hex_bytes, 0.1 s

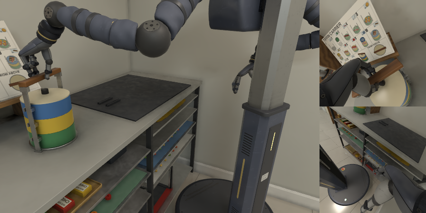R 458 373 1128, 15 92 -36, -97 21 12, 96, tips 15 -12 123, 21 106 124, 4 106 125, -13 107 122, -28 104 102. L -404 205 760, 0 100 0, 99 0 -16, 22, tips 15 -28 124, 24 -64 126, 7 -64 125, -10 -43 56, -22 -42 51. Base. Camera 1253, 0 39 92, 100 0 0

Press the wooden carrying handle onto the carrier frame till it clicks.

8008008008008008000008008008008008008008008008008008008008008008007F4807809800800800EE4800800800800800800800800800800800800800800800800800800
